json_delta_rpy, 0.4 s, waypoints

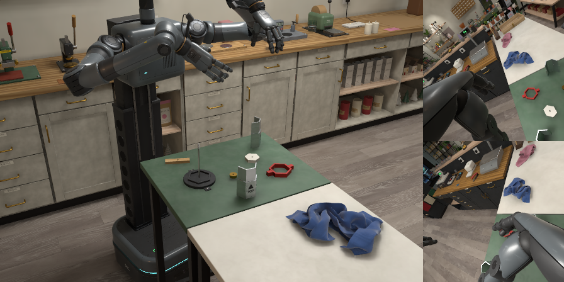R 531 -15 441, -25 88 -40, 87 2 -49, 96, tips 17 -13 122, 29 106 123, 6 107 125, -18 107 121. L 500 247 439, 0 0 -100, -100 0 0, 96, tips 17 13 122, 29 -106 123, 6 -107 125, -18 -107 121. Base. Camera 1707 -999 923, -69 56 -46, 63 77 -1

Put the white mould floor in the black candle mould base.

{"right": {"position": {"x": 64.4, "y": 63.5, "z": -14.9}, "rotation": {"roll": 39.7, "pitch": 39.3, "yaw": -3.1}, "thumb": {"thumb_x": -0.1, "thumb_y": 0.1, "thumb_z": 0.0}}, "left": {"position": {"x": 0.3, "y": 0.1, "z": 0.3}}, "base": {"forward": -0.4, "left": 0.0, "turn_left": -0.1}}
